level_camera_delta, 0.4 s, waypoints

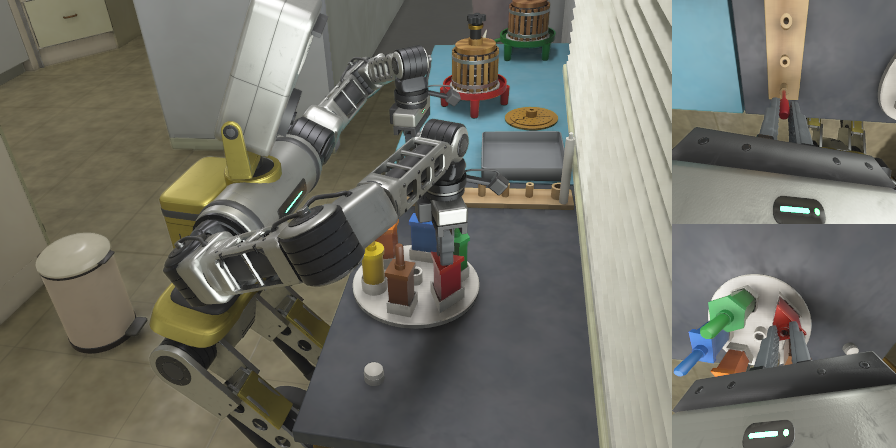R 120 647 864, 1 100 0, 9 0 -100, 16. L 105 654 1234, 0 100 0, -39 0 -92, 14. Base. Camera 765, -5 55 83, 100 10 0

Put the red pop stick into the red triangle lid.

R500515500500500500492 L500500500500500500496 B500500500
